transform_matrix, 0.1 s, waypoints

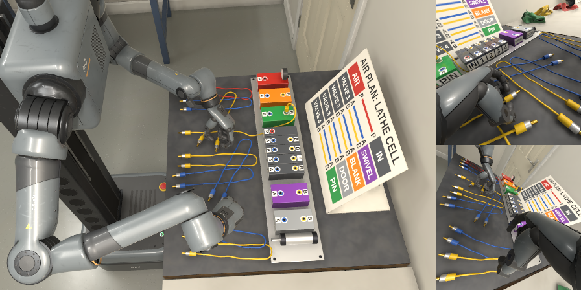R 436 -348 136, -1 0 -100, 57 82 0, 39, tips 17 9 116, 27 84 117, 6 44 75, -13 40 67. L 423 -11 6, -27 -38 -89, -90 42 9, 13, tips 18 -26 108, 26 -67 108, 6 -44 75, -13 -40 67. Base. Camera 451 -737 1137, -2 54 -84, 100 -4 -5
right matrix: -0.819 0.573 -0.010 0.436 0.573 0.819 0.001 -0.348 0.009 -0.005 -1.000 0.136; gripper: 0.039; thumb: 0.017 0.009 0.116; index: 0.027 0.084 0.117; middle: 0.006 0.044 0.075; ring: -0.013 0.040 0.067
left matrix: -0.336 -0.903 -0.269 0.423 -0.824 0.420 -0.380 -0.011 0.456 0.094 -0.885 0.006; gripper: 0.013; thumb: 0.018 -0.026 0.108; index: 0.026 -0.067 0.108; middle: 0.006 -0.044 0.075; ring: -0.013 -0.040 0.067
base: 0.000 0.000 0.000

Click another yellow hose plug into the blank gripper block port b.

left matrix: -0.180 -0.964 -0.195 0.424 -0.872 0.248 -0.423 -0.010 0.456 0.094 -0.885 0.005; gripper: 0.014; middle: 0.006 -0.044 0.074
base: 0.000 0.000 0.001
